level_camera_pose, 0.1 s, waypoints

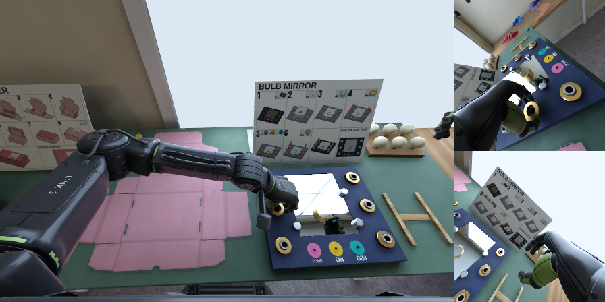R 480 306 260, -1 100 -1, -19 1 98, 45, tips 15 17 124, 24 77 125, 6 77 125, -10 40 66, -21 39 59. L 148 547 217, 0 100 0, -100 0 -10, 37, tips 15 -19 124, 23 -71 125, 6 -72 126, -10 -43 56, -22 -42 50. Base. Head 0 52. Camera 609, 0 78 62, 100 0 0
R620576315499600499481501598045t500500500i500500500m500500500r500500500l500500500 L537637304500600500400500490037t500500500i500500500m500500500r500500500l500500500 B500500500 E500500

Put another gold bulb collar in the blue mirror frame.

R620577315 L537640304499600501400499490023t501486498i499507499m500507498r500501500l501500500 E504499
